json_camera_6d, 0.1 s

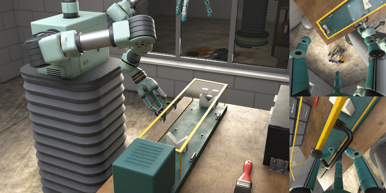R 74 54 1403, 58 81 6, -68 45 58, 7, tips 0 -9 147, 8 9 149, -9 9 149. L 191 -342 1406, 2 91 41, -44 38 -82, 142, tips 0 82 147, 71 -41 147, -71 -41 147. Camera 1650, -2 -91 -41
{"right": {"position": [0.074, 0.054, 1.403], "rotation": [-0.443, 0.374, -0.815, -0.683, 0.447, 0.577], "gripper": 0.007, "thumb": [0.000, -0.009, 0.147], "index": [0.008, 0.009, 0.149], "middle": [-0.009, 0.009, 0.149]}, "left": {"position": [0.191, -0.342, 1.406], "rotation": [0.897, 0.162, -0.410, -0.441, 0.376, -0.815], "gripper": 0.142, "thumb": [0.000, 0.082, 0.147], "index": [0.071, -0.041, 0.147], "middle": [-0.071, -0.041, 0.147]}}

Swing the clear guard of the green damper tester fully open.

{"right": {"position": [0.096, 0.022, 1.376], "rotation": [-0.443, 0.378, -0.813, -0.703, 0.416, 0.577], "gripper": 0.000, "thumb": [0.000, -0.004, 0.147], "index": [0.005, 0.003, 0.146], "middle": [-0.004, 0.002, 0.147]}, "left": {"position": [0.191, -0.342, 1.406], "rotation": [0.898, 0.161, -0.410, -0.440, 0.377, -0.815], "gripper": 0.142, "thumb": [0.000, 0.082, 0.147], "index": [0.071, -0.041, 0.147], "middle": [-0.071, -0.041, 0.147]}}
